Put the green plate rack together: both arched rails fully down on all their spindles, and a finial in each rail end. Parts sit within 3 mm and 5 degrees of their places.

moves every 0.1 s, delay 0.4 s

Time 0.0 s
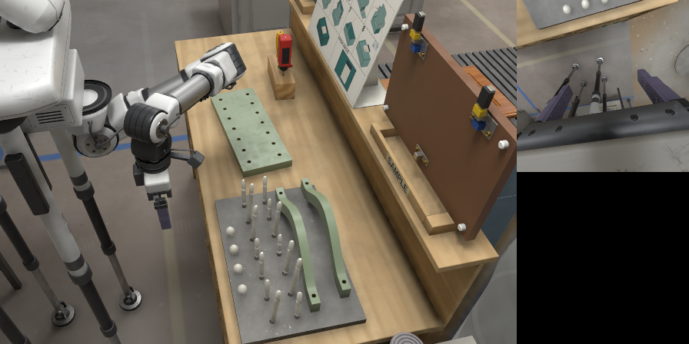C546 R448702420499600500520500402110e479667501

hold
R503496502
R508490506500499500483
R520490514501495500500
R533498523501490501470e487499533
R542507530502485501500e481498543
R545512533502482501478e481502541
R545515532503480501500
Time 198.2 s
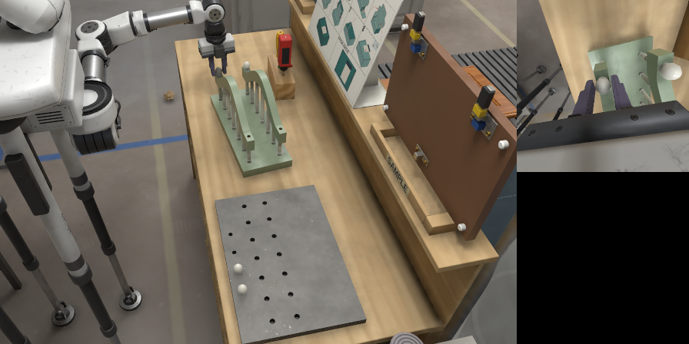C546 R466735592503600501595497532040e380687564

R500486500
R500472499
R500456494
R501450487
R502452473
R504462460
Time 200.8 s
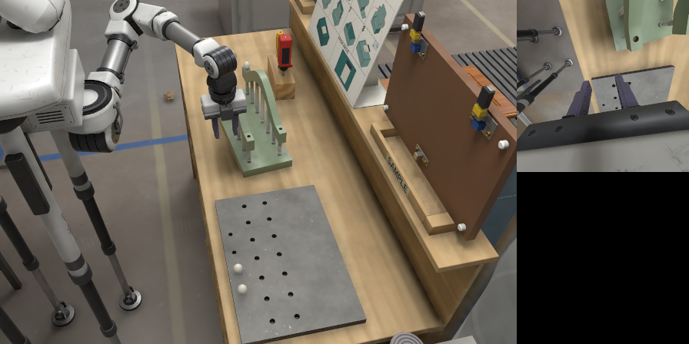C546 R478723493501600500597499526040e419667558

R506519444499502500500
R506519444e555517465
R507519444499501500500e554522461
R507520444500501500500e549516457
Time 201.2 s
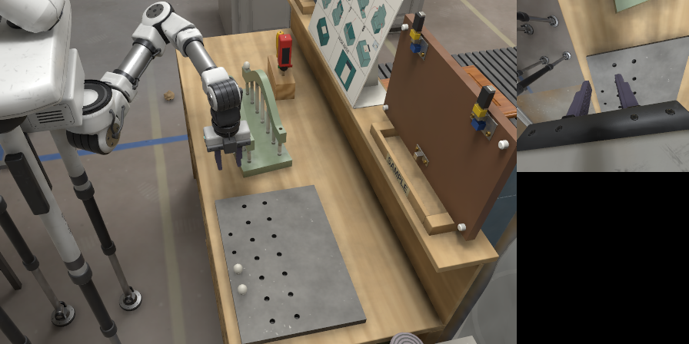C546 R480730473501600500597499524040e437667552

R507521445500501500500
R505522445499501500500
R506524446499501500500
R506525450
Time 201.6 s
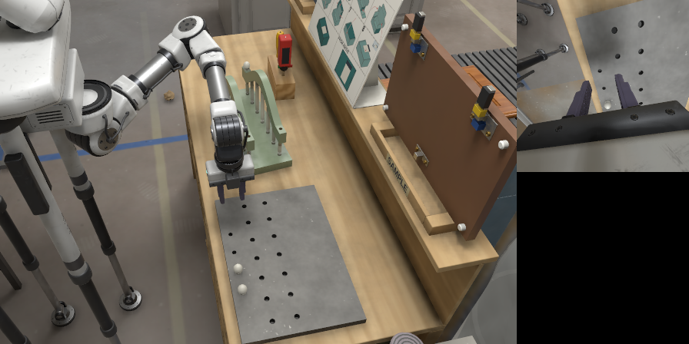C546 R483737450500600499598500522040e459672537

R504525463
R502522478
R501514491
hold
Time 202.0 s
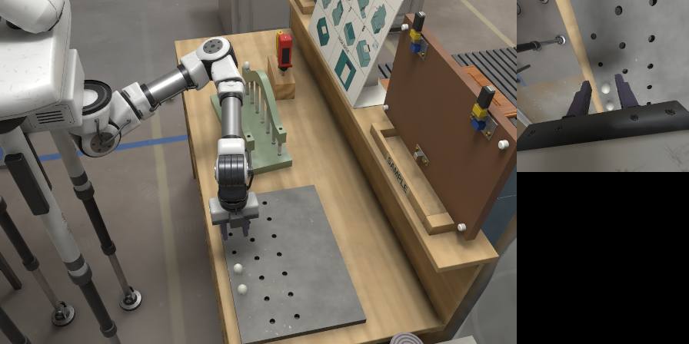C546 R486747426499600499598501521040e478677511

hold
hold
hold
R500509500
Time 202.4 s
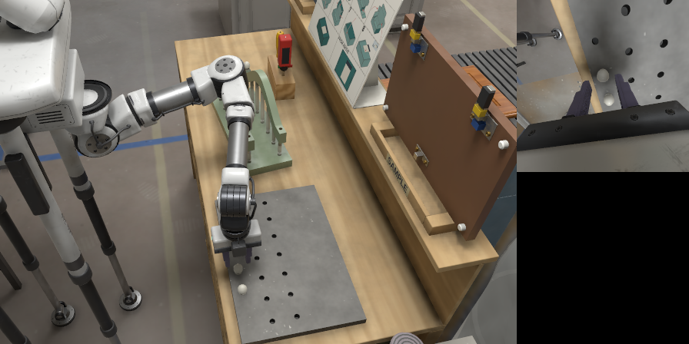C546 R487755417499600499598501521040e481680505

R500519500
R500523500
R501520501
R500512500
R500505500
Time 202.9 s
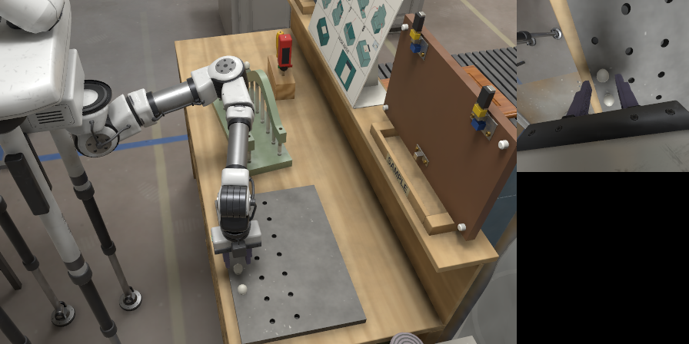C546 R487757417500600499598501521040e482682505

hold
R500500500500501500460
R500500500
hold
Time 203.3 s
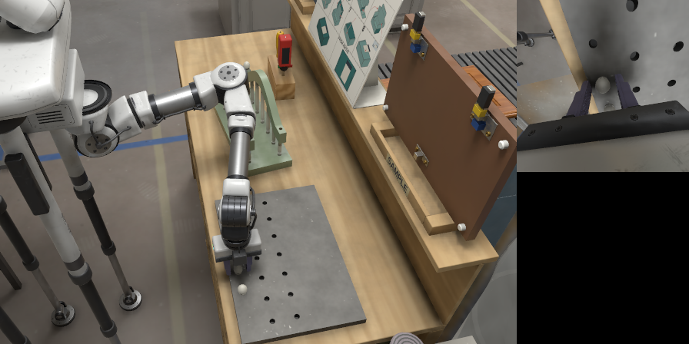C546 R487764417499600499598501521040e482685505

hold
hold
hold
hold
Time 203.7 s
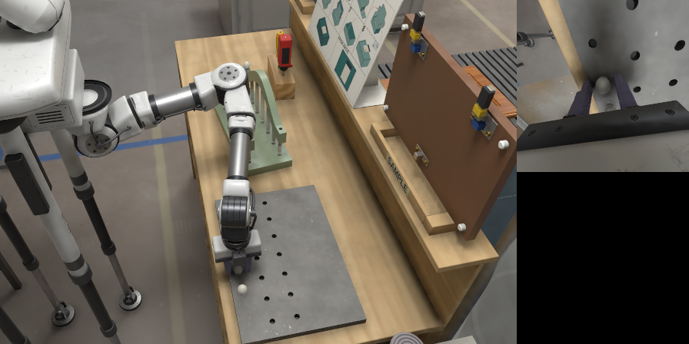C546 R487764417499600499598501520024e483685505

hold
R501489501
R502477504
R505470516500499500500
R508471530
R512473543500499500500
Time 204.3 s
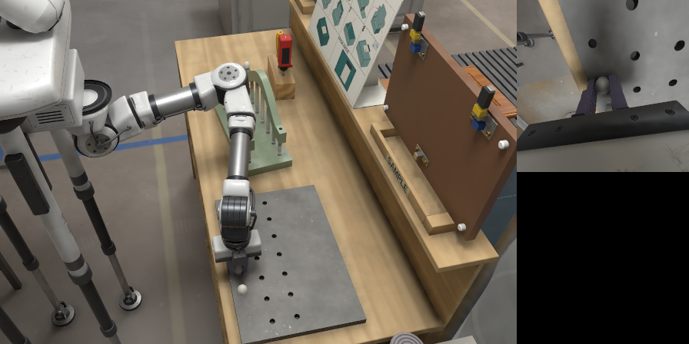C546 R487764417499600499598501520021e483685505

R514476548500499500500
R515480551501498500500
R515482552501498500500
R515483552500498500500e470499538
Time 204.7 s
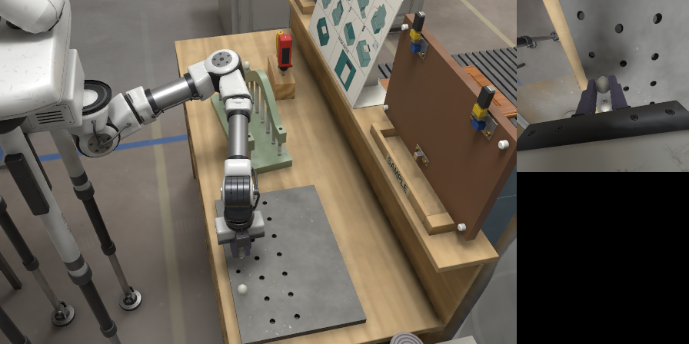C546 R490751428500600498598501521021e476678516

R515483553500498500500
R515484553501498500500
R515484553501498500500
R515484552500498500500
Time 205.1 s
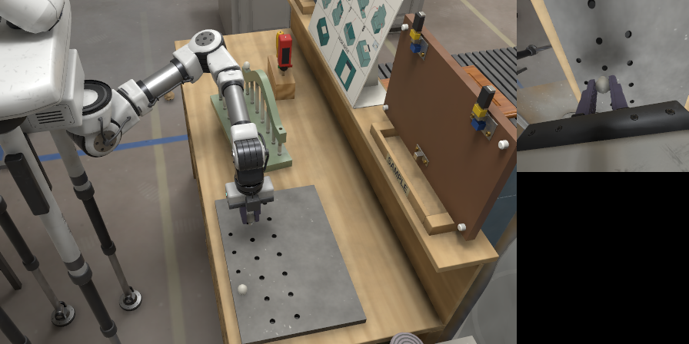C546 R495744446500600499597500523021e468675528

R515484552500498500500
R515485552501498500500
R515485552501498500500
R515486553501498500500
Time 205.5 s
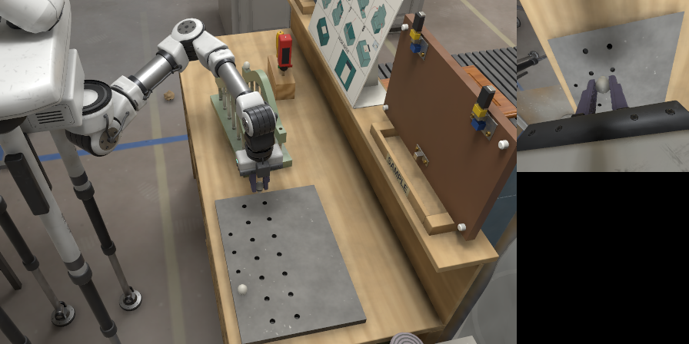C546 R502736470501600499597500526021e451674545

R515486554500497500500
R515486553
R515487553500498500500
R515490551
